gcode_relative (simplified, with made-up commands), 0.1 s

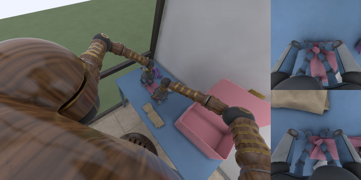R 578 105 814, 1 1 -100, 90 43 1, 51, tips 0 -34 179, 34 0 179, 0 37 180, -34 0 179. L 678 302 811, 0 0 -100, 92 39 0, 32, tips 0 27 177, 26 0 177, 0 -24 176, -23 0 176. Base. Head 35 58. Camera 94 42 1684, 43 30 -85, 57 -82 0

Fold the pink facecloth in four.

T1 G91 G1 X0.0 Y0.0 Z0.0 A0.0 B0.0 C0.0 S50.6
T2 G91 G1 X0.0 Y0.0 Z0.0 A0.0 B0.0 C0.0 S36.2
T2 M100 (thumb) 0.0 0.8 1.0
T2 M100 (index) 1.5 0.0 0.9
T2 M100 (middle) 0.1 -1.0 0.8
